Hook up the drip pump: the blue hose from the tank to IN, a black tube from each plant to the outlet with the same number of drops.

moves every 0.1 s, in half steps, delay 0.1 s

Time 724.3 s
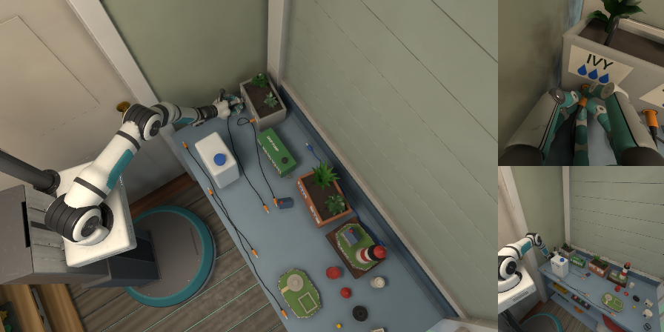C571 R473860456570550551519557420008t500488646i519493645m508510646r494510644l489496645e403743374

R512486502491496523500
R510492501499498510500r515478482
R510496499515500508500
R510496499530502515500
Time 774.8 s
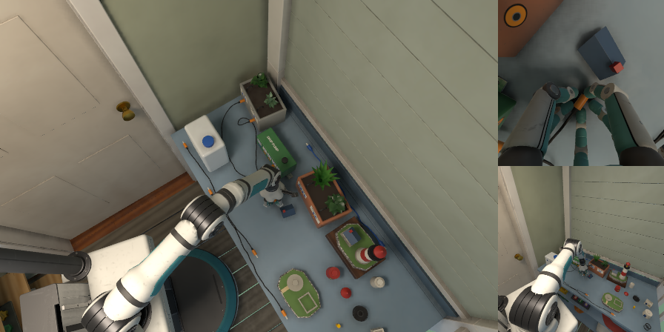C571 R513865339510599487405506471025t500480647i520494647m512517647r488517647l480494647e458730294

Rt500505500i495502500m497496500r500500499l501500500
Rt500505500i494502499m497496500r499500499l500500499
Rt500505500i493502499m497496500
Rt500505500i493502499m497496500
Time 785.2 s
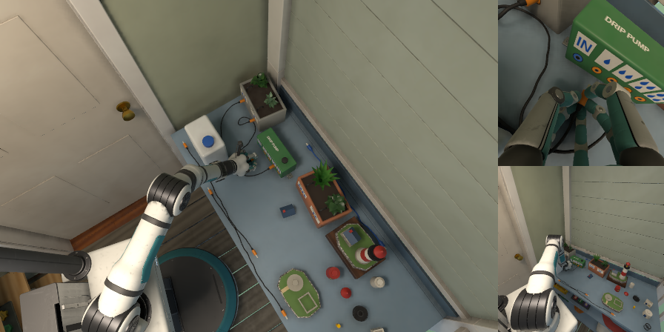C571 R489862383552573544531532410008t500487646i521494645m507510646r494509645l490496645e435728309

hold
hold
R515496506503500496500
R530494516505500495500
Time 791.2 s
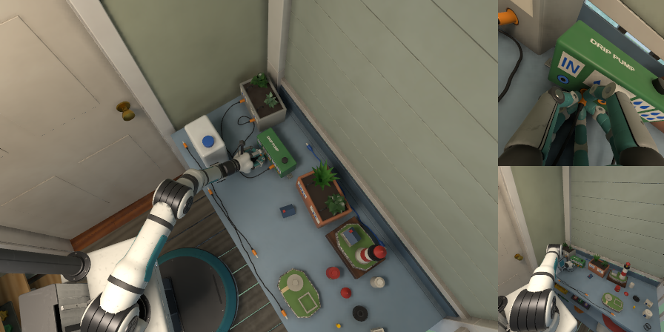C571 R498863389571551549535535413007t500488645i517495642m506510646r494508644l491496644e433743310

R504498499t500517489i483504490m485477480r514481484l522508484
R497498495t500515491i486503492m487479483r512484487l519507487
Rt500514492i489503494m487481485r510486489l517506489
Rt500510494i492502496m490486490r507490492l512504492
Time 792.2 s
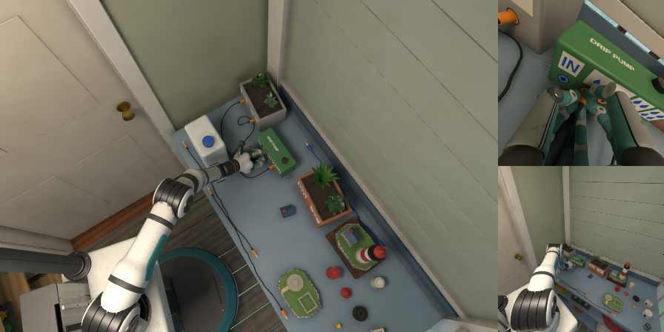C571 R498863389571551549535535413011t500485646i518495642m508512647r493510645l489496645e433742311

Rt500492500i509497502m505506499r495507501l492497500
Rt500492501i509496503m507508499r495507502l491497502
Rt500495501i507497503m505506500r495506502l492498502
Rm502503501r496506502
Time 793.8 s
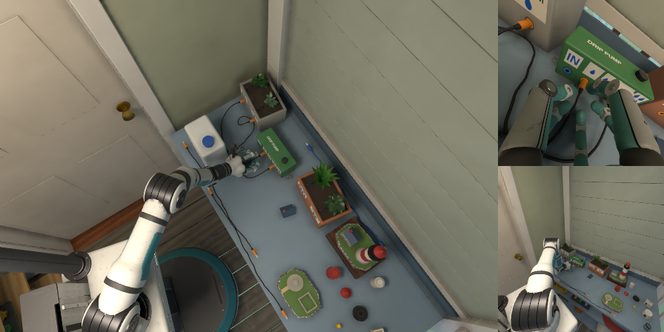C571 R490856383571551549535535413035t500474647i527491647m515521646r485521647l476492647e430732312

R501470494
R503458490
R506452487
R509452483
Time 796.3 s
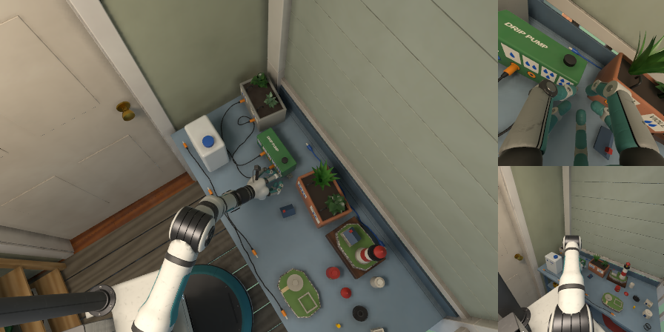C571 R515844354571551549535535413035t500474647i525492647m515521646r485521647l476492647e454719283

hold
hold
R490478486500502502500
R482462471497508506500
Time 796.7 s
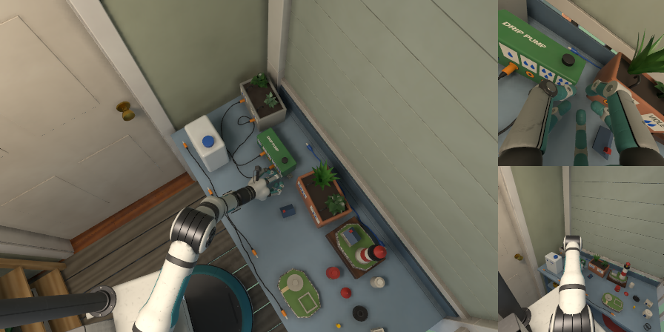C571 R514843354571552548535534413035t500474647i525492647m515521646r485521647l476492647e453717283

R473466448494520515500
R467484424490534525500
R464496412491544531500
R465504406493548533500
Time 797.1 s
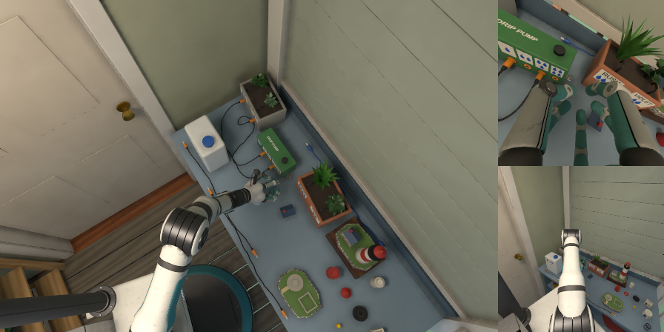C571 R508838341570563533513534407035t500474647i525492647m515521646r485521647l476492647e449704280

R467508406495550534500
R467508408497550534500
R469508411501550535500
R470508413503552535500
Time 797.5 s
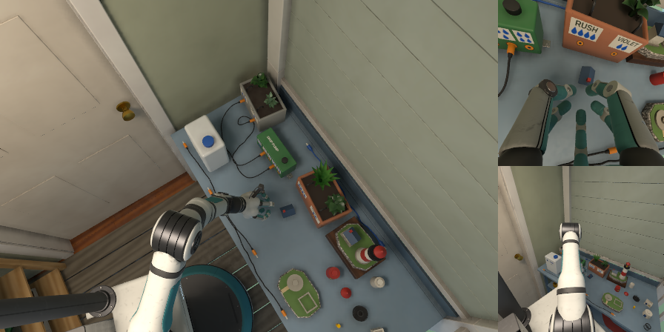C571 R502840323561578510476530408035t500474647i525492647m515521646r485521647l476492647e449698277

R472508415503552533500
R472508417506552531500
R472508417508554529500
R474510417506554527500
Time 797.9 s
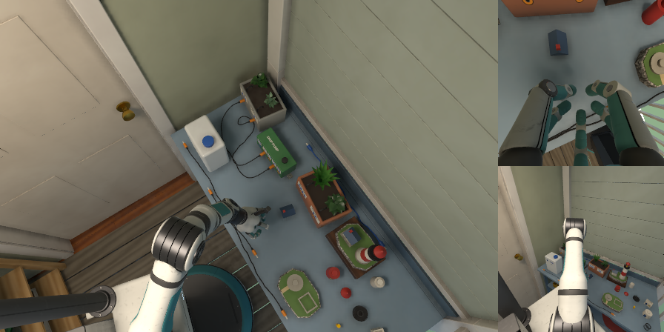C571 R495842304541591493437523426035t500474647i525492647m515521646r485521647l476492647e452692271

R475510424504552525500
R476512430505550521500
R482516441508544517500
R487520454508534515500
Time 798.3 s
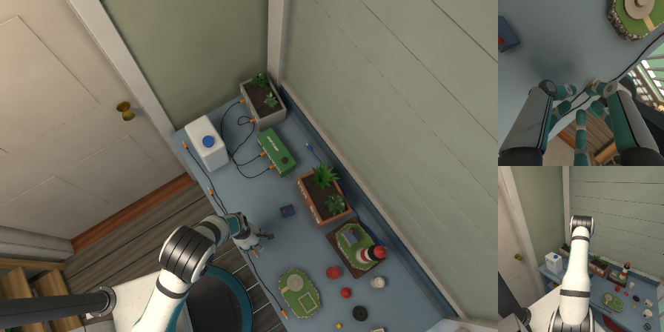C571 R488846286517598486408510461035t500474647i525492647m515521646r485521647l476492647e460689265

R490526470503520510500
R494528485499508504500
R497518493500502502500
hold
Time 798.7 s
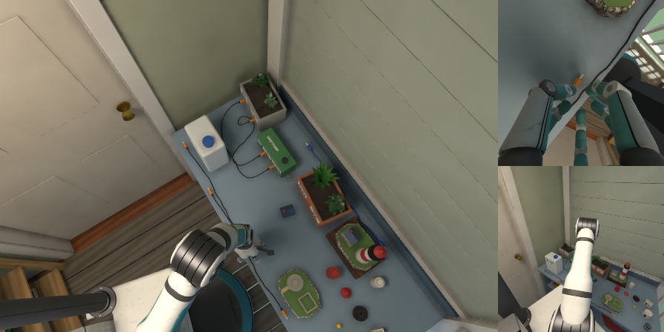C571 R486851281509599486404505474035t500474647i525492647m515521646r485521647l476492647e464692265

R498498498500500500500
R498498498
R500502498
R510524501500502500500
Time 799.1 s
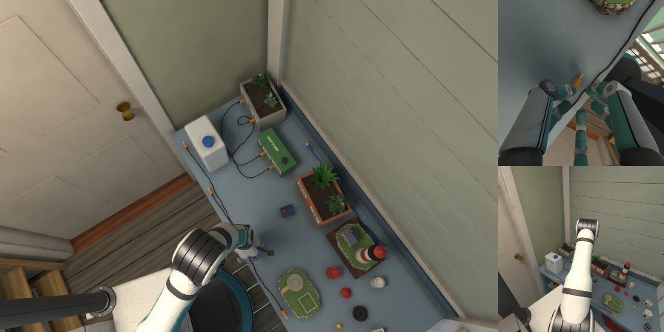C571 R486852281509599486404505474035t500474647i525492647m515521646r485521647l476492647e464693265

R520544505
R514548504500502500500
R504540501
R498526498
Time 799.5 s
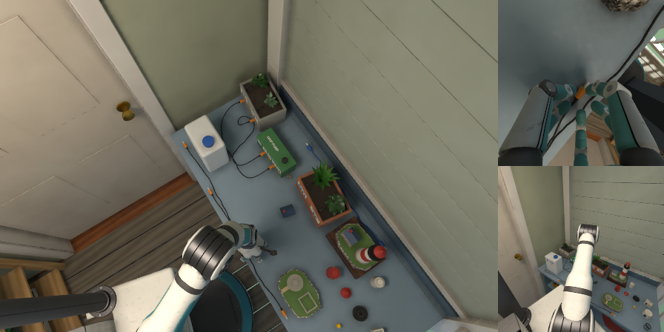C571 R489862282508599486403505476035t500474647i525492647m515521646r485521647l476492647e468702269

R498516498
R498510498
R498506498
R498504500
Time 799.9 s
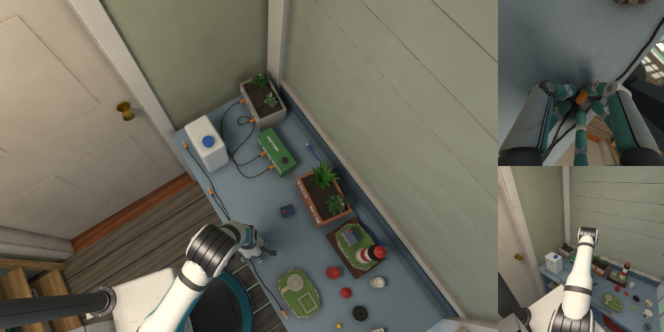C571 R489865282508599486403505476035t500474647i525492647m515521646r485521647l476492647e469704270

R498504500
R498504498
R498506498l499500500
Ri498500499
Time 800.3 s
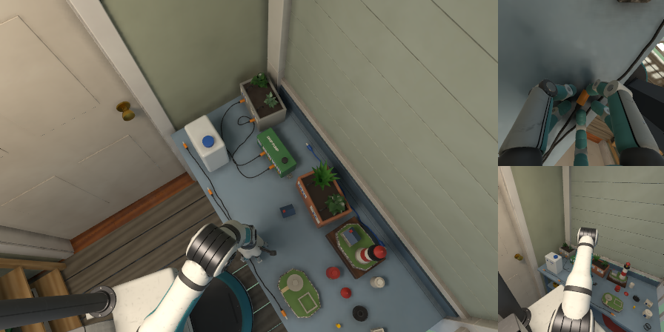C571 R489865282509599486403505476035t500474647i526492647m515521646r485521646l477492646e469705270

Ri497500499
Rl498500501
Rr498500501l497500501
hold
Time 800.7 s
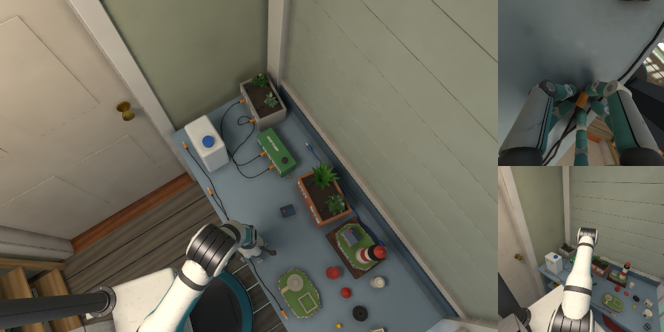C571 R489865283508599486403505475034t500474647i524492646m515521646r486520646l477492646e469705270

Ri499501500r498501501l496501501
Rr497501502
Rl496501502
R499506496
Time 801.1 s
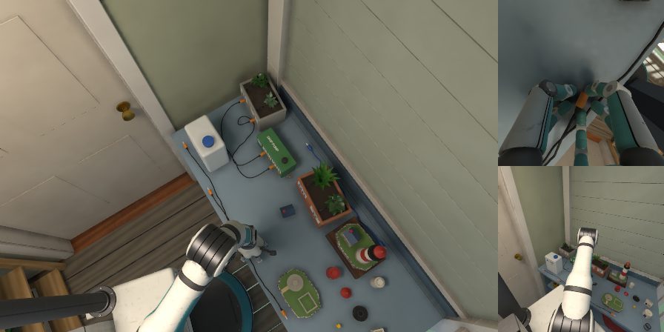C571 R489865282508599486403505476035t500474647i524492646m515521646r486520646l476492646e469705270

Rl496500502
hold
Rr497502502
Rr496502502l495500502
Rt500502500i498501500m499499500r498500501l498501501
Rt500505500i495502500m497496500r501497501l503501501
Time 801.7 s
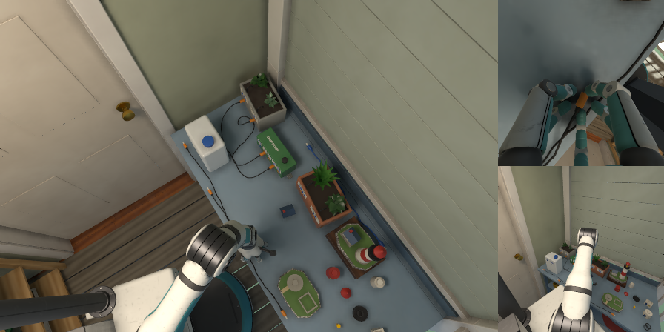C571 R489865282508599487403505476034t500474647i524492646m515520646r486520646l477492646e469705270

Rt500505500r502497501
Rt500505500i495502500m497496500r502497501l504501501
Rt500505500i494502500m497496500r503496500l504502500
Rt500505500m497496500r503496500l505502500
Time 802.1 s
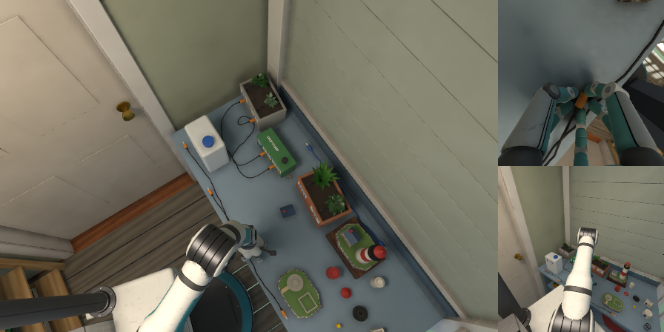C571 R489865282509599486403505476024t500481647i522493647m512516647r488517647l480494647e469705270

Rt500505500i494502499m497496500r503496500l505502500
Rt500505500i498501499m497496500l505501500
Rt500505500m497496500r500500499l500500499
R498508498m497495500
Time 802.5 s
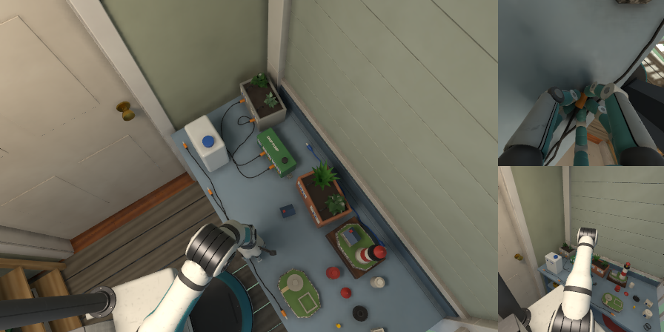C571 R489865282509599485403505476015t500486647i522493647m509512647r490515647l484494647e468705270

Rt500501499i497501499m499498499r500498499l501501499
Rt500503498i495501498m498497497r503495498l506502498
hold
Rr502496499l505502499
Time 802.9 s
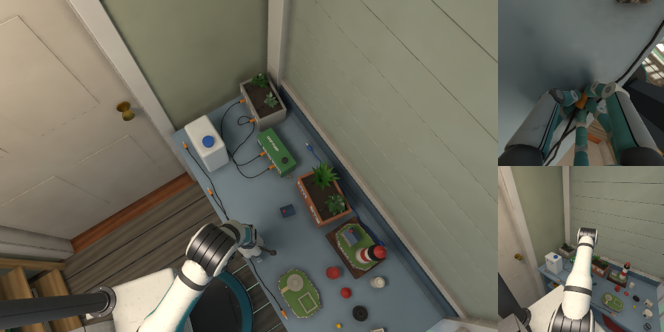C571 R489865282509599485403505476014t500486647i523493647m508511647r491515647l484495647e469705270

Rl503501499
hold
hold
R499500496t500507496i488504495m494492495r505492495l509504495
R499494496t500514492i479507490m489485489r511484489l518506489
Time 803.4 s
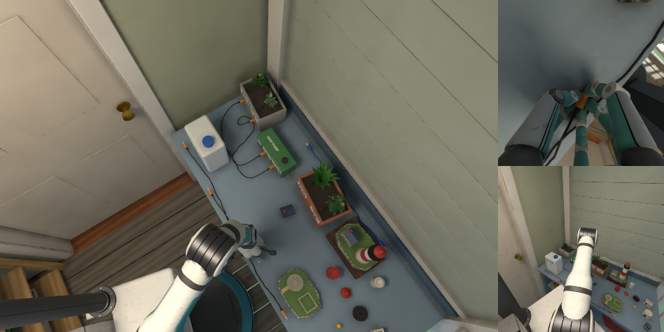C571 R489865282509599486403505475013t500486647i522493647m508511646r491514647l485495647e469705270

R499488496t500520488i472509484m484478482r516477482l526509482
R496480497t500516490i478507487m487481485r513480485l522508485
R498476498t500513492i487504493m489484488r510484489l517507489
R498474498l516508489
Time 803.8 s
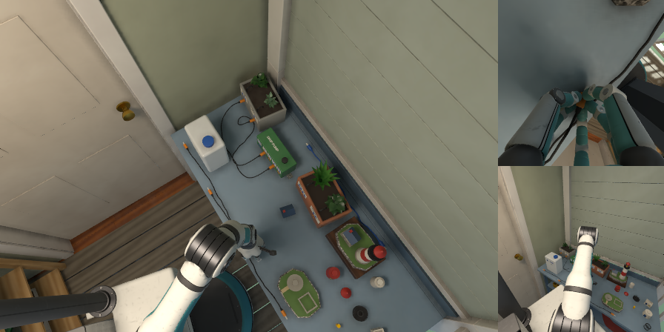C571 R489862282509599486403505475011t500488646i517494645m508510646r493514646l487495646e468702269

R499472496
R498472498m488485488r509483489
R500482498
hold
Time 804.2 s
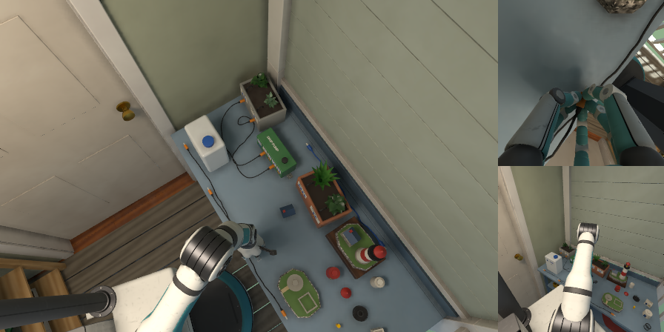C571 R489857282509599486403505476011t500488646i517494645m508510646r493514646l487495646e467698267

R498498498
Ri488505494r508483489l516509489
R500494498
R514480500497498495500
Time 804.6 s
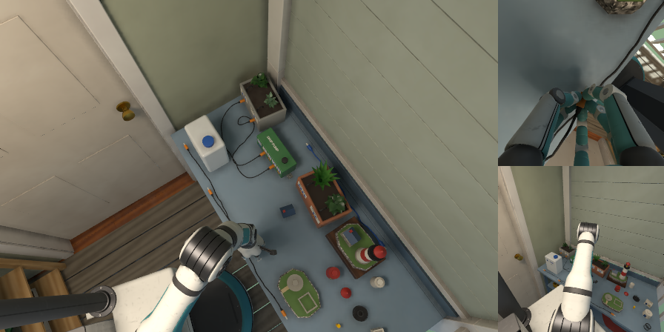C571 R489857282509599486403505475011t500488646i517494645m508510646r492514646l487495646e467697267

R528462500491494493500
R542444502487492490500
R552432504484490488500i489505493m487485487l516510488
R558426502482488487500t500514491i488505493m486484486r509481488l517511487
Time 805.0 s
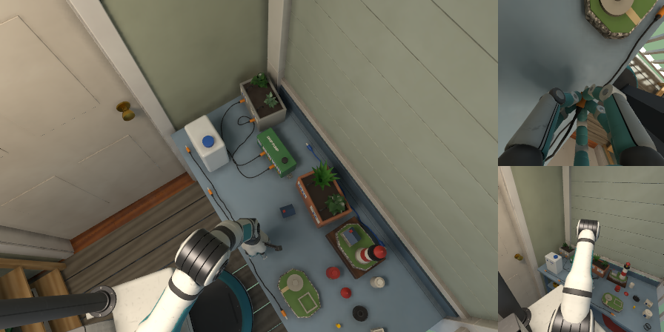C571 R497847283515597479405509471011t500488646i517495645m508510646r492514646l487495646e465693265

R561424501482488487500t500516490i485506491m485482484r510479486l520512485
R563422501486486488500t500517489i483507490m484480482r511477484l522512483
R563424499488482488500t500518488i482507488m483479480r512476482l523512482
R565424495491480491500i482507489m483479481l523513482
